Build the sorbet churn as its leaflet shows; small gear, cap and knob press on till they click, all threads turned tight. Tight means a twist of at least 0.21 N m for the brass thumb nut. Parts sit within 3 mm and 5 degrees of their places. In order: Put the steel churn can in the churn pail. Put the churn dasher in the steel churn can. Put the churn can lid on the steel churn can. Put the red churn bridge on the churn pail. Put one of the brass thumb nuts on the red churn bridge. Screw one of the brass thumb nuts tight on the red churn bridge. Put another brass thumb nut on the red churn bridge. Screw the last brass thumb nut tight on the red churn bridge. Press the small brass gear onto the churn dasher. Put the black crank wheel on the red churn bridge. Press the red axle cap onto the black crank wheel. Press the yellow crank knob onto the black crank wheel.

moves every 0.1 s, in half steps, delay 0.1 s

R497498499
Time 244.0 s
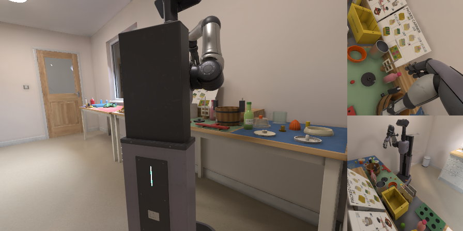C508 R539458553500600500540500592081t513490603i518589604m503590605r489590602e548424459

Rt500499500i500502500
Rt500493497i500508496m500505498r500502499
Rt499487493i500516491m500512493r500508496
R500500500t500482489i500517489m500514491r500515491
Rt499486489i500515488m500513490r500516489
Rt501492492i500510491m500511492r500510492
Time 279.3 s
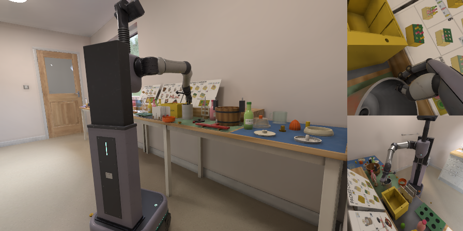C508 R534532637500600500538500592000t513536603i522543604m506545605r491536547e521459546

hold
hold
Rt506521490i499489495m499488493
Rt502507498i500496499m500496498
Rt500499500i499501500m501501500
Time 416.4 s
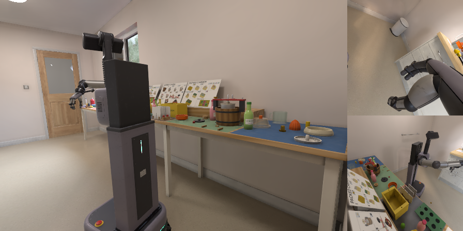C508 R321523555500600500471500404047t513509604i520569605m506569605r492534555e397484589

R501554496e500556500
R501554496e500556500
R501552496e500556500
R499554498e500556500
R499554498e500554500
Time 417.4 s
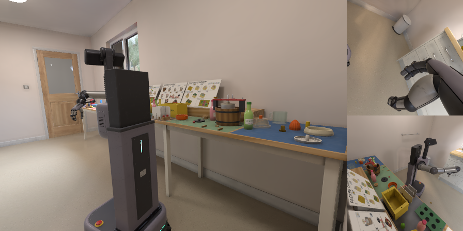C508 R321544555500600500471500404047t513509604i520569605m506569605r492534555e397505589

R499552498e500554500
R499552498e500552500
R501550497e500552500
R501550497e500552500
R501550497e500552500
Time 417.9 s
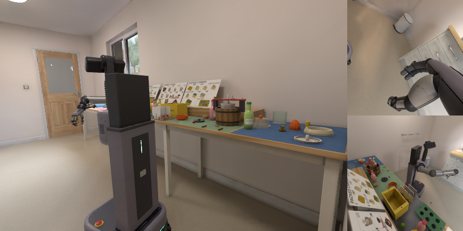C508 R321554555500600500471500404047t513509604i520569605m506569605r492534555e397515589

R499552498e500552500
R499550498e500552500
R499550498e500552500
R499550498e500552500
R499550498e500552500
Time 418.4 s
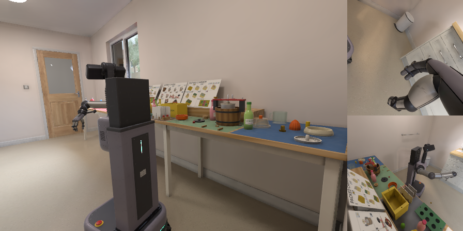C508 R320564555500600500471500404047t513509604i520569605m506569605r492534555e397525589

R501550497e500552500
R501550497e500552500
R501552497e500552500
R499550498e500552500
R499550498e500552500
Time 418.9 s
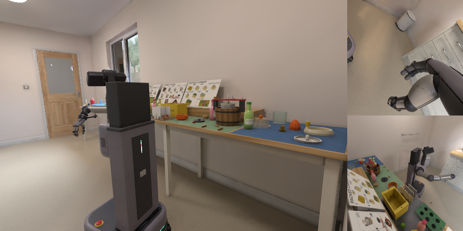C508 R321575555500600500471500404047t513509604i520569605m506569605r492534555e397537589

R499550498e500552500
R499550498e500552500
R500550500e500552500
R500550500e500552500
R501550497e502552499
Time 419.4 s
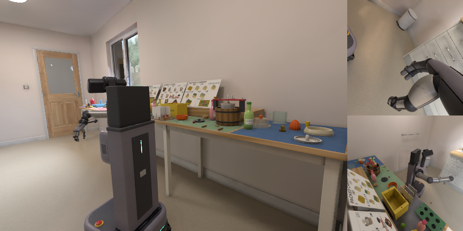C508 R320584555500600500471500404047t513509604i520569605m506569605r492534555e397547589

R501552497e502554499
R501548497e499554498
R499544498e499552498
R499536498e499544498
R499526498e499532498
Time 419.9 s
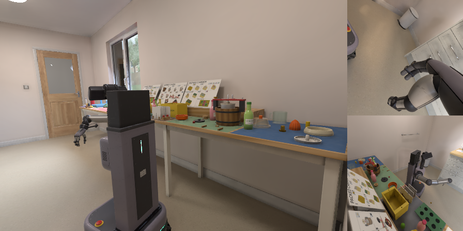C508 R321594555500600500471500404047t513509604i520569605m506569605r492534555e397557589

R499516498
hold
R500504500
hold
hold
R501502497
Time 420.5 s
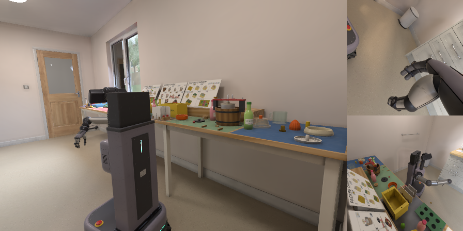C508 R320596555500600500471500404047t513509604i520569605m506569605r492534555e397559589

R501508497e500510500
R501520497e500522500
R499534498e500536500
R499546498e500546500
R499558498e501556502
R499564498e501560502
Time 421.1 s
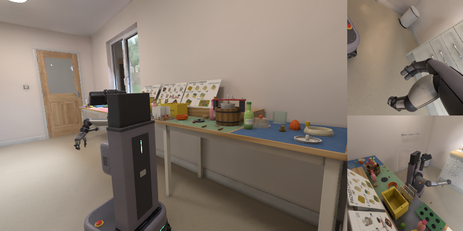C508 R321600555500600500471500404047t513509604i520569605m506569605r492534555e397563589

R500566500e501560502
R502560499e500558500
R502560499e500560500
R501560497e500562500
R499562498e500562500
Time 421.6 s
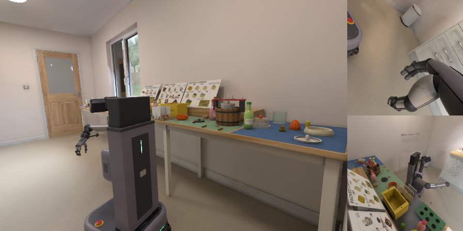C508 R321613555500600500471500404047t513509604i520569605m506569605r492534555e397577589

R499558498e500560500
R499558498e500560500
R499560498e500560500
R499558498e500560500
R499560498e500560500
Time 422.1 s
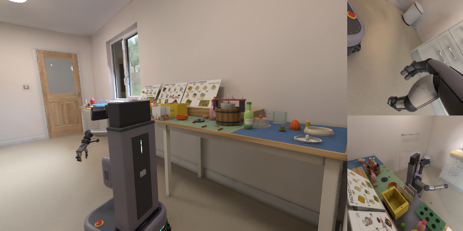C508 R320625555500600500471500404047t513509604i520569605m506569605r492534555e397588589

R500558500e500560500
R500558500e500560500
R502556499e500558500
R501558497e500558500
R501556497e500558500
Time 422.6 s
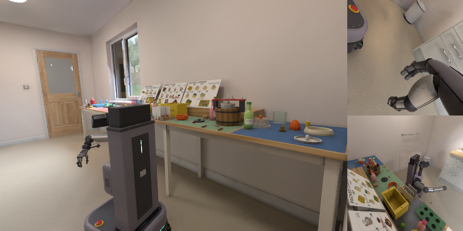C508 R321636555500600500471500404047t513509604i520569605m506569605r492534555e397599589

R499558498e500558500
R500554500e500558500
R500552500e500556500
R500546500e499554498
R499538498e499546498
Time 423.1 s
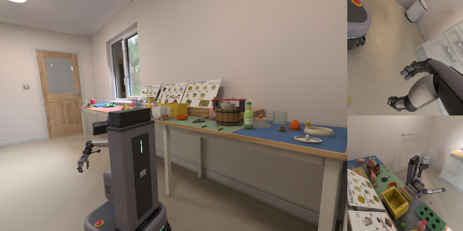C508 R321647555500600500471500404047t513509604i520569605m506569605r492534555e397610589

R499524498e499532498
hold
hold
hold
hold
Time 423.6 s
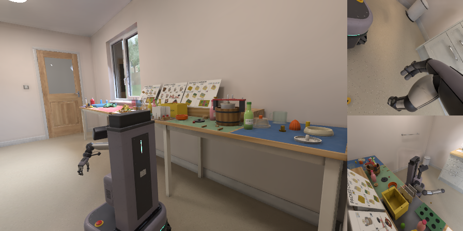C508 R320651554500600500471500404047t513509604i520569605m506569605r492534555e397614589

R502530499
R502562499
R504604501
R504628501
R504646501
R504652501e494564514
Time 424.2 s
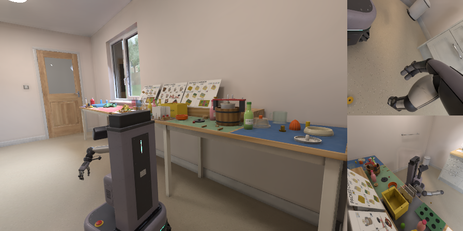C508 R321665555500600500471500404047t513509604i520569605m506569605r492534555e397620591

R504656501e491566511
R504656501e488572508
R506658500e487572504
R506658500e485574500
R506658500e479576494
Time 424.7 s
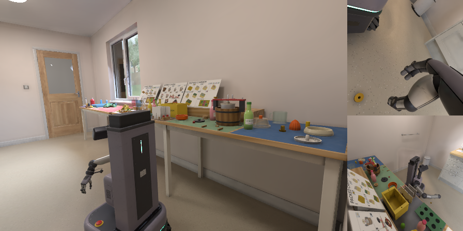C508 R322695555500600499471500404047t513509604i520569605m506569605r492534555e395634593

R505656503e482578491
R505654503e476582484
R504646501e479582481
R504626501
R504600499
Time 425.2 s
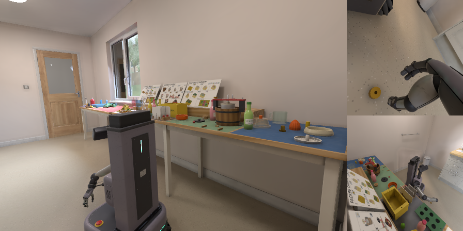C508 R322722555501600499471500404047t513509604i520569605m506569605r492534555e391646591

R503564501
R502534499
hold
hold
hold
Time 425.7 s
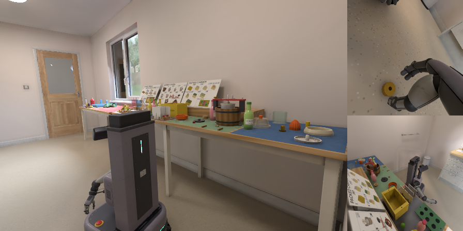C508 R323735555500600499471500404047t513509604i520569605m506569605r492534555e389654588

hold
R500518500
R500538500
R500552500
R499552498t500506500i499495500m500496500
R500536500m500495500
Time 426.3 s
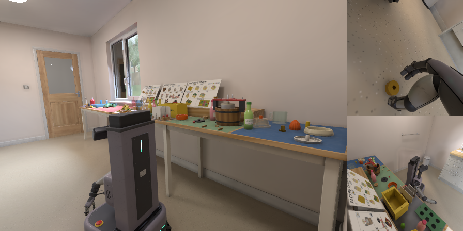C508 R323740555500600499471500404047t513510604i520569605m506569605r492534555e388658586

R500520500503500501500i500495500m500495500
R500508500t500504500i500495500m500495500
Rt500504500m500495500
Ri500496500m500495500
Rt500503500i500496500m500495500
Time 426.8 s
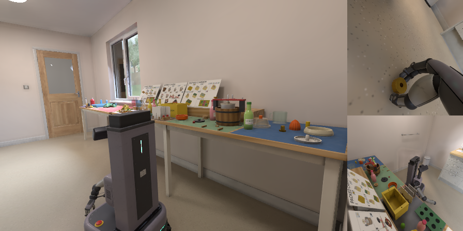C508 R323744555500600500471500404033t513517604i520562605m506562605r492534555e388659585

Rt500503500i500496500m500495500
Rt500503500i500496500m500495500
R500494500t500499500i500501500m500495500
R500478500t500505499i500499500m500498499
R500456500t501512498i499496499m499496498r500500498
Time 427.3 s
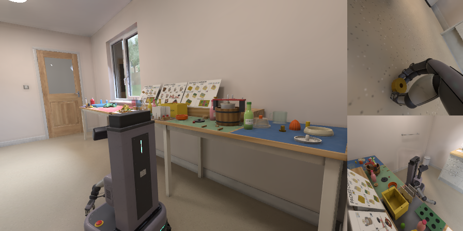C508 R323744555500600500471500404026t513518604i520558605m506555606r492534555e388659586

R500424500t501516496i499494498m499495497
R500398500t501511498i499495499m500495498r500500497
R500374500t500511498i500494499m500494498e526430530
R502358499t500512497i500493499m500493498r500500498e530422528
R502346499t501514496i499492498r500500498
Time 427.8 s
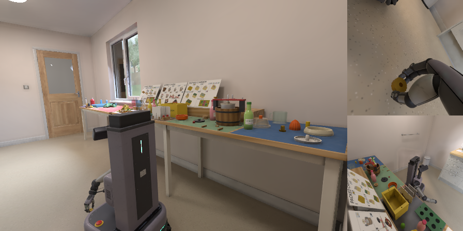C508 R323731555500600501471500404024t513521604i520557605m505556605r492534552e390650589

R502340499t501516496m500492497r500500498
R499338498r500500498
R499338498i499492498r500500498
R499338498r500501498
R501338497e521432500
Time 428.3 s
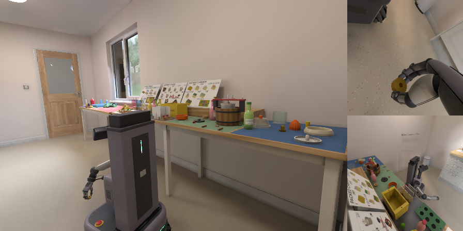C508 R323698555499600501470500404023t513521604i520557605m505555605r492534549e396631593

R501338497e520440498
R502338499r500501499e515440493
R502340499e509440489
R501346497
R501364497
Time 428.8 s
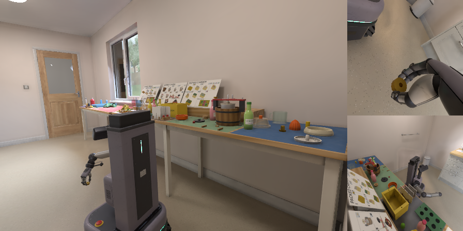C508 R323671555500600500470500404023t513521604i520557605m505555605r492536548e399622592

R501390497
R501428497
R499460498
hold
hold
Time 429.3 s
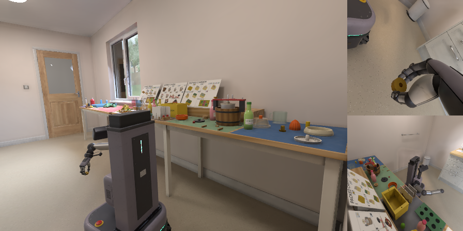C508 R323651555500600500470500404023t513521604i520557605m505555605r492536547e400614590

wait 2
R500498500
R500494500
R500486500e500490500
R500476500e500480500
R499466498e501468502
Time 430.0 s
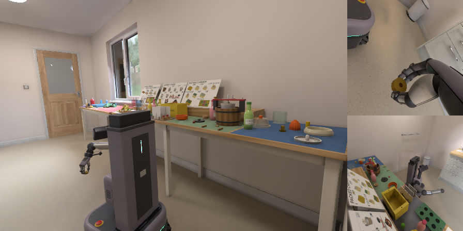C508 R323650555500600500471500404023t513521604i520557605m505555605r492536547e399613590

R501458497e501458502
R501450497e501450502
R502442499e500444500
R500434500e499440498
R500430500e499438498
